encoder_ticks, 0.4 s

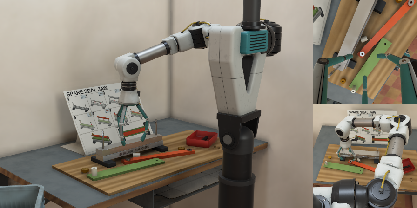R joints 90 26 -108 89 -90 72 75, 507 -26 119, 0 1 -100, -98 21 0, 89, tips 0 -51 199, 44 25 199, -44 26 200. Torso joints 466. Base. Camera -739 1330 674, 62 -76 -22, -77 -63 0
3070,2339,819,3059,1021,2863,2904,89,0,-51,199,44,25,199,-44,26,200,466,0,0,2048

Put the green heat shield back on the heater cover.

3024,2245,799,3061,975,2829,3041,90,0,-51,199,44,25,199,-44,25,200,466,0,0,2048
